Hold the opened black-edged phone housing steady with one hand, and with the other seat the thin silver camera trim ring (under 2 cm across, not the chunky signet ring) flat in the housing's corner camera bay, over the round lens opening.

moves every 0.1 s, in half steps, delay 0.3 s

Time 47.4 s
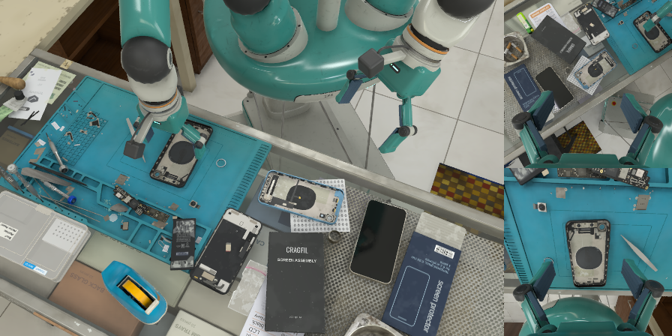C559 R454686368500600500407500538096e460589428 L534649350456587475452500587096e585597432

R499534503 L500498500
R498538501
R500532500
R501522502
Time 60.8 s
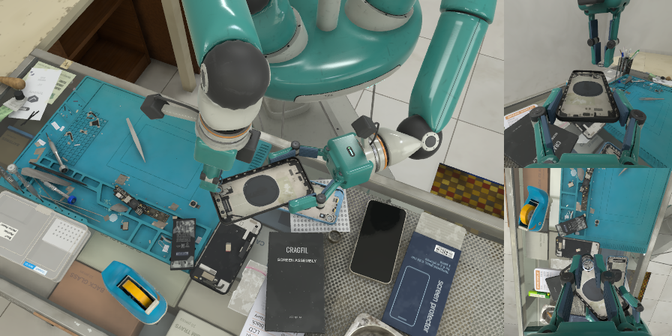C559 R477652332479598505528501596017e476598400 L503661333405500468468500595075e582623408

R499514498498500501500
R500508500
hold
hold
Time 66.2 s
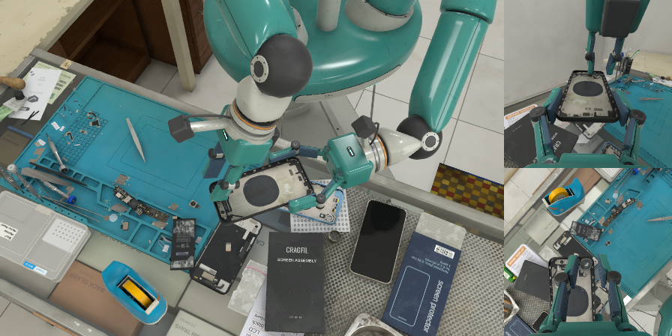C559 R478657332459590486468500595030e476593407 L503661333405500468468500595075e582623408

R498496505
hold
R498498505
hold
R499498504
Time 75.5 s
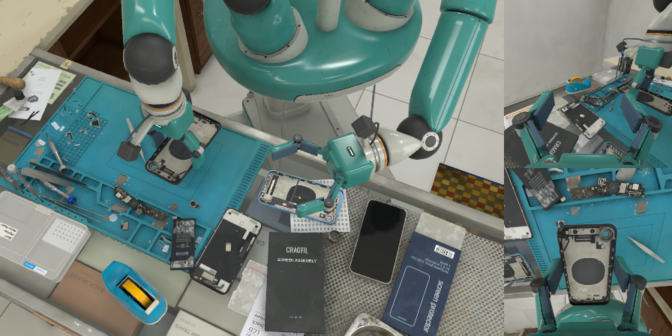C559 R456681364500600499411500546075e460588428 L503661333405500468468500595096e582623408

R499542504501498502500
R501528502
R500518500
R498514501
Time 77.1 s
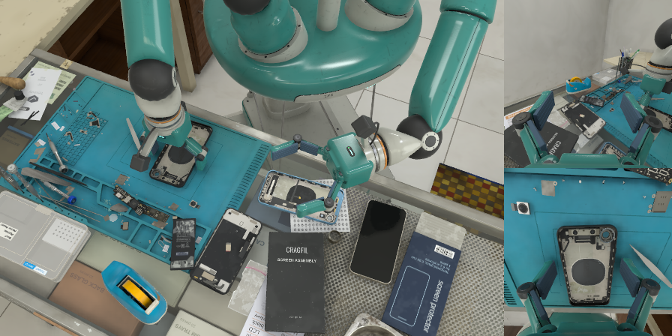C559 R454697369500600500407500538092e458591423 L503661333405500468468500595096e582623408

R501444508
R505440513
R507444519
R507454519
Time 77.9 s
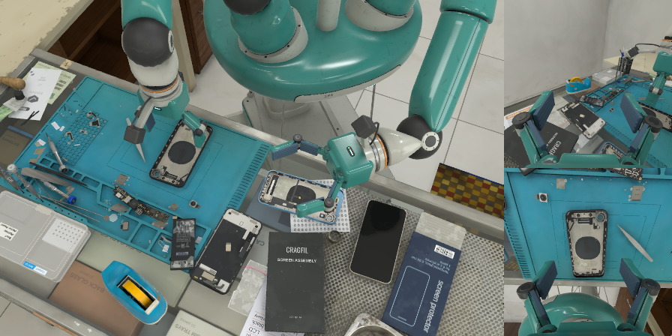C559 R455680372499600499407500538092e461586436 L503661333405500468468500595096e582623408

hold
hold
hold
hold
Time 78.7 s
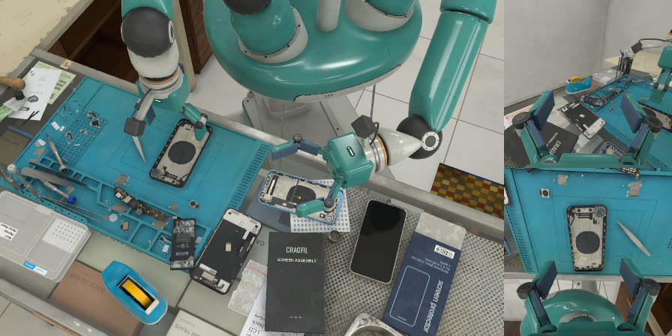C559 R456678373500600500407500538092e462586437 L503661333405500468468500595096e582623408

hold
hold
hold
hold
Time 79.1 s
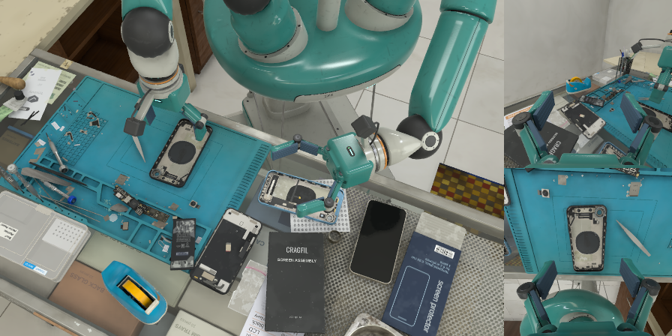C559 R456678373500600500407500538092e462586437 L503661333405500468468500595096e582623408

done
